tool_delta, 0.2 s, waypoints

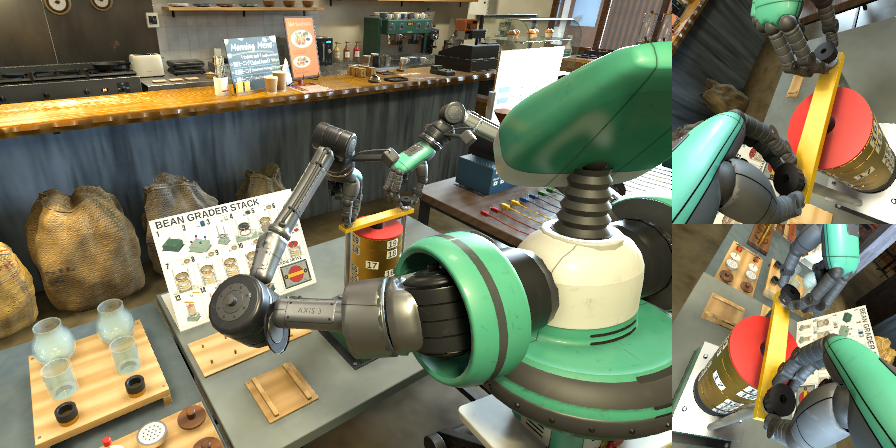R 172 425 961, 0 100 0, -95 0 -32, 26, tips 15 26 124, 23 67 125, 6 67 125, -10 40 63, -21 40 57. L 36 421 868, -2 100 0, -23 0 -97, 25, tips 15 -25 124, 24 -65 126, 6 -65 125, -11 -43 56, -22 -42 51. Base. Camera 790, 1 45 89, 100 -1 0

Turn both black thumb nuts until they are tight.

R500501499500500548485t501511498i499495499m500497499r500500498l500501498 L500500501501500537485t501487497i499508498m500506498r500501500l501500501 B500500500
